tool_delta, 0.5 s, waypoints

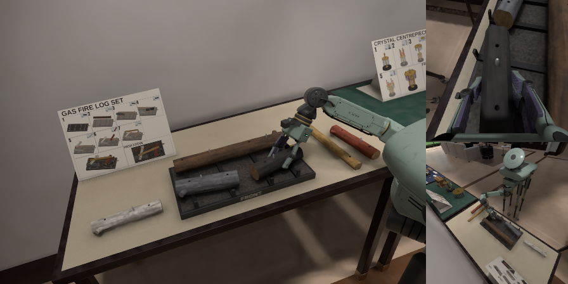R 166 637 772, -52 80 -28, -48 0 88, 53. Base. Camera 711, -7 57 82, 99 12 0

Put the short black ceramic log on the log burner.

R497500505500501500512 B500500500
